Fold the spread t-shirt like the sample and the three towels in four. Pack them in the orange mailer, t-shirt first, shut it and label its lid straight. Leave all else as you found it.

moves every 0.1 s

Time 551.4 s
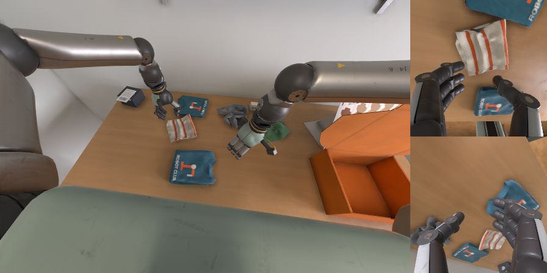C557 R537622316486599502422490439050t500465645i523533647m500533647r477533647e614533295 L456632369510599499599490497049t500534645i523467647m500467647r477467646e401532319 E507557

hold
hold
L501499499
R499500499 L502499499
hold
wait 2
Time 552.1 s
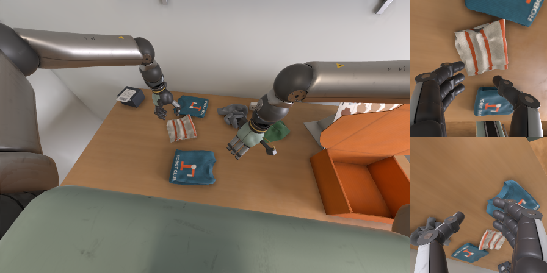C557 R537622316486599502422490439050t500465645i523533647m500533647r477533647e614533295 L456632369510599499599490497049t500534645i523467647m500467647r477467646e401532319 E507557

L500499498 B500496500
B500486500
B500472500
B501459500
B501449500
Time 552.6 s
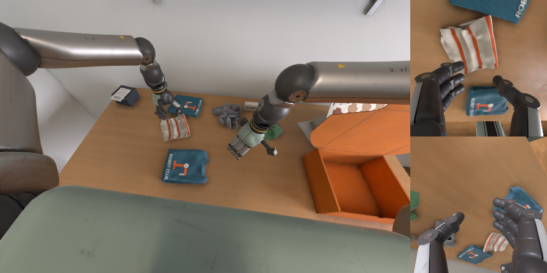C557 R538622316487599502422491439050t500465645i523533647m500533647r477533647e617533294 L458632369511599499599489497049t500534645i523467647m500467647r477467646e404532319 E507557

B501443501
B501440501
B501442501
B500449501
B500458500
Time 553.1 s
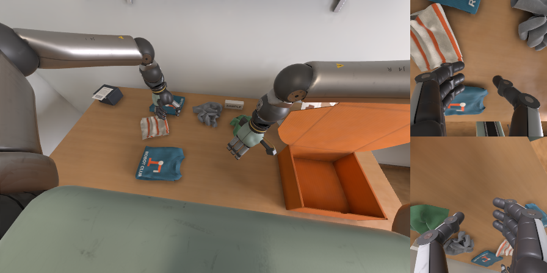C557 R536622316486599502422490439050t500465645i523533647m500533647r477533647e610533295 L456632369510599499599490497049t500534645i523467647m500467647r477467646e398532319 E507557

B500471500
B500485500
hold
hold
hold
